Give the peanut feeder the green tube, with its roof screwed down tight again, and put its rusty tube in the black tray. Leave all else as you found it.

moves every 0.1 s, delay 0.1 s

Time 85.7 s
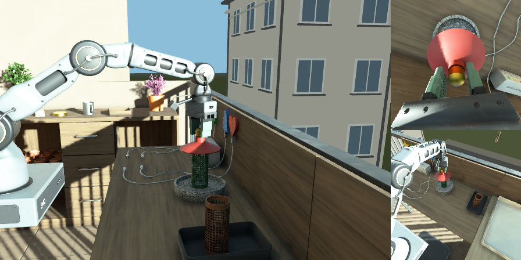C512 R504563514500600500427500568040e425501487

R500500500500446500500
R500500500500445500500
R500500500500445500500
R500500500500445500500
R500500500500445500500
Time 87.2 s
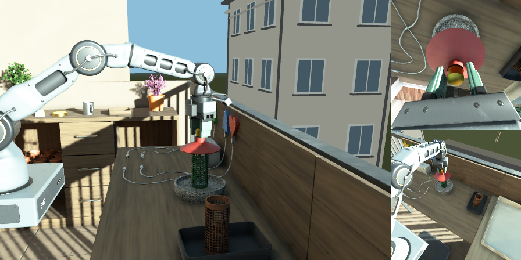C512 R504563514500600500569500428040e425501487

R500500500501446500500
R500500500500445500500
R500500500500446500500
R500500500500446500500
R500500499500445500500
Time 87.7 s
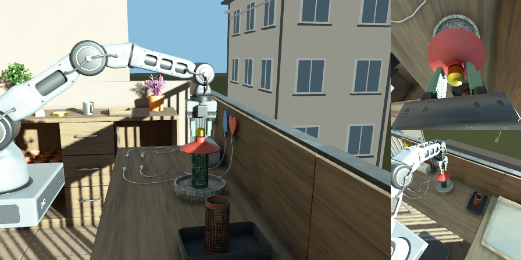C512 R504563514500600500598500521040e425501487

R500500500500445499500
R500500500501445500500
R500500500500445500500
R500500500500445500500
R500500500500449500500
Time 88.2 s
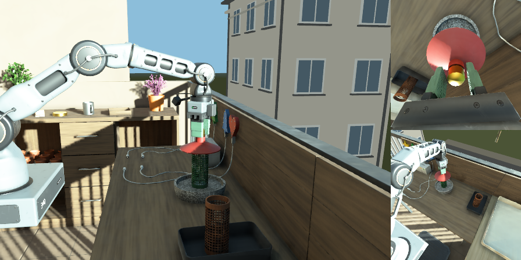C512 R504563514500600500532500595040e425501486

R500499500501468500500
hold
R500500500500499500500
hold
R500500500500500500460
hold
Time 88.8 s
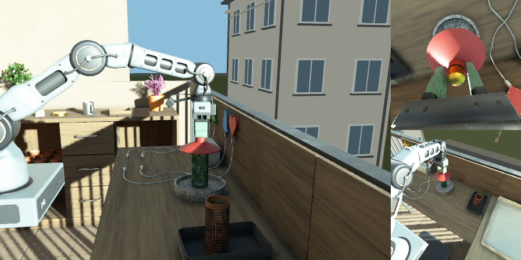C512 R504563514500600500494500600040e425501487

hold
hold
hold
hold
R500500499500504500500
R500500499500523500500
